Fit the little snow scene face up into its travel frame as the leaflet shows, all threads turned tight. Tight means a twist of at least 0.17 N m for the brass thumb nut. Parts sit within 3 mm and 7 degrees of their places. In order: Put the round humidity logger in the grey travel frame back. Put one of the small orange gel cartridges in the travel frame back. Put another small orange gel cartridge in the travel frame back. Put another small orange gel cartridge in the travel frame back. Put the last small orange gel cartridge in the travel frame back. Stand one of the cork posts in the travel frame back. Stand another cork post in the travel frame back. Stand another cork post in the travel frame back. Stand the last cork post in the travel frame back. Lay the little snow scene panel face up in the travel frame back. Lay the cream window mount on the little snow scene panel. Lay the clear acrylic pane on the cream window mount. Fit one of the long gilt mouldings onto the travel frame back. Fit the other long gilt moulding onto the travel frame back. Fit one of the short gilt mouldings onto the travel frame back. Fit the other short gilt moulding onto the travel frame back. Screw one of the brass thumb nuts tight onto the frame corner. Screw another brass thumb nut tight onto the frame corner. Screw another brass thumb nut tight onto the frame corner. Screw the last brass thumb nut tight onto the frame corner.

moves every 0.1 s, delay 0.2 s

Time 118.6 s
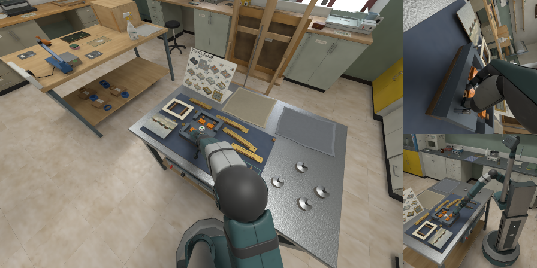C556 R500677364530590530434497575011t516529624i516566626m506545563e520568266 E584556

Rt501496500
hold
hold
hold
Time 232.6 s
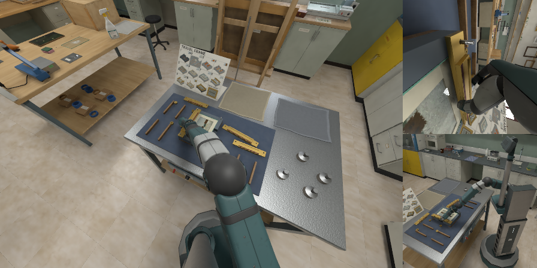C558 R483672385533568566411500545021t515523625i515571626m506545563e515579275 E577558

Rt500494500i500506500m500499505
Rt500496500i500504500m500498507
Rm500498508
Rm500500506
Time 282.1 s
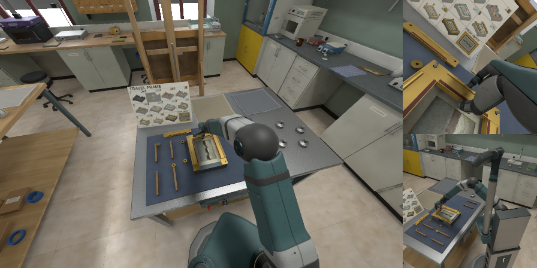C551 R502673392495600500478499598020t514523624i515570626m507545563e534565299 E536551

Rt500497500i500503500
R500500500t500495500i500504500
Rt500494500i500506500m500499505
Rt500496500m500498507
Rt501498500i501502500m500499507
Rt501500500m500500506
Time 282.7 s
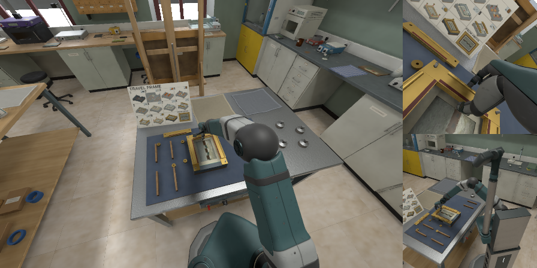C551 R502673392495600500478499598028t514517624i515577626m507543567e534565299 E536551

hold
Rm500500503
hold
hold
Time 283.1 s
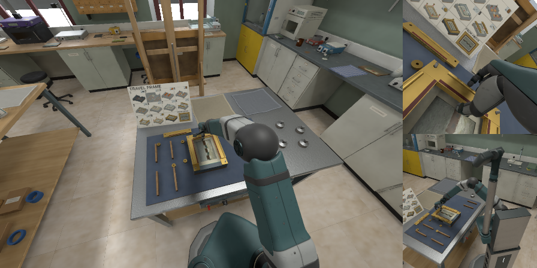C551 R502673392495600500478499598028t515517624i516577626m507543574e534565299 E536551

R500492500
R499484500t500497500i499502500
R493477502500500501500
R484475506t500498500
R471486511499499502500i500501500
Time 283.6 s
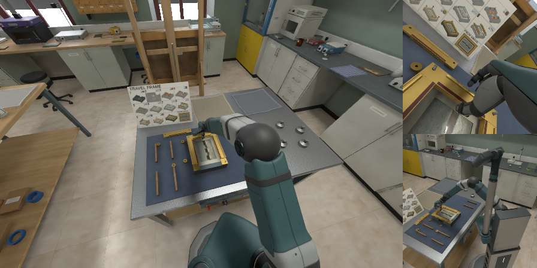C551 R500667392494600500478499598031t515515624i515578626m507543574e534562298 E536551

R459500515499498503500
R453507517499498503500
R452508517499499504500
R452507517499499504500
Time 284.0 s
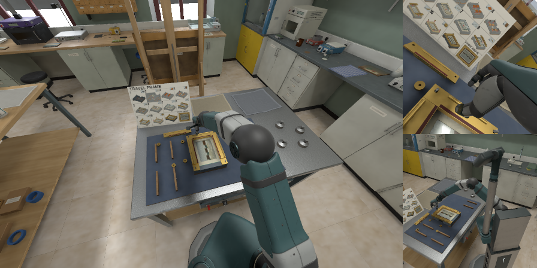C551 R487664397491600498476500597032t515514624i515579626m507543574e528569300 E536551

R453508516500499504500
R456513515500499504500
R463518513499500503500
R476525508
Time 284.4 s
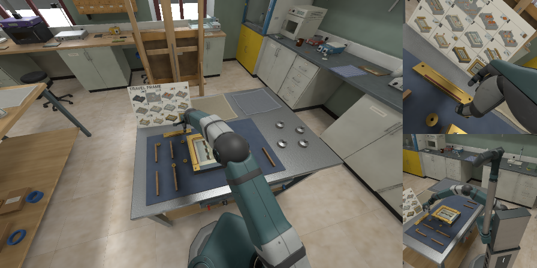C551 R467668405486599497475500597032t515514624i515579626m507543574e519586305 E536551

R490528504
R497518501501500501500
hold
hold
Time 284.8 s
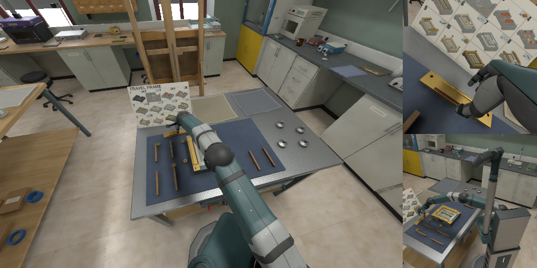C551 R459678408484599495475501597032t515514624i515579626m507543574e516600308 E536551

hold
R500507501
R500514501
R500517500
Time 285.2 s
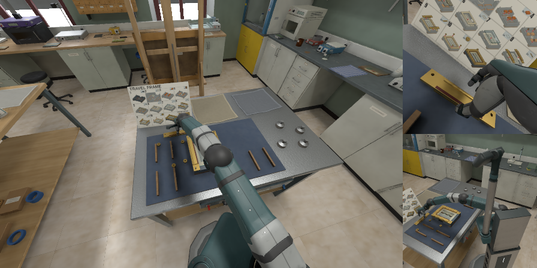C551 R458680408484599496475500597032t515514624i515579626m507543574e516601308 E536551

R500512501
R500507500
hold
hold
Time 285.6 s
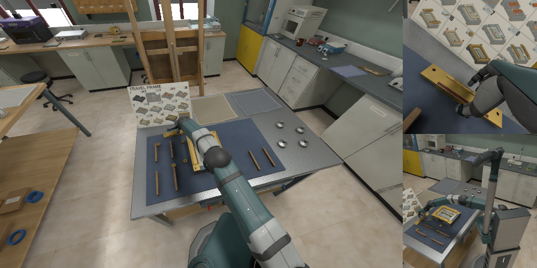C551 R458685408484599496475500597032t515514624i515579626m507543574e515606308 E536551

Rt500505500i500495500
hold
Rt500505500i500494500
Rt500504500i500494500
Rt500504500i500494500
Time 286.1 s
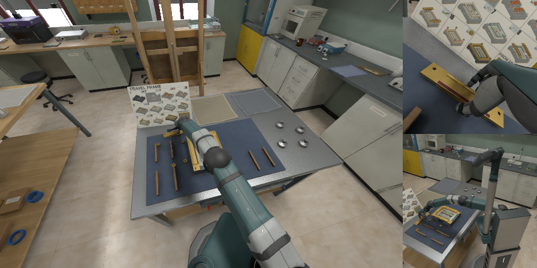C551 R458685408484599496475500597026t515518624i515575626m507543574e515605308 E536551

Rt500504500i500494500
Rt500501500i500498500
Rt501503499i501495499
Rt500508499i501491498m500500497
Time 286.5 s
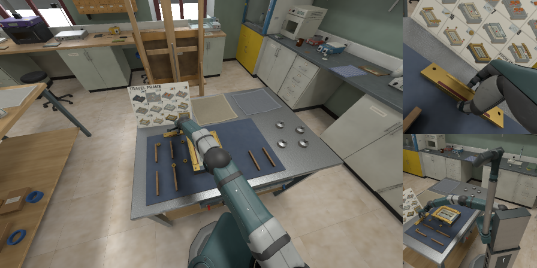C551 R458685408484599496475500597020t515521624i515569626m507543574e515605308 E536551

Rt500510498i501490497
Rt500511498i501490498m500500497
Rt501511498i501490498m500500497
Rt501510498m500500497
Rm500500497
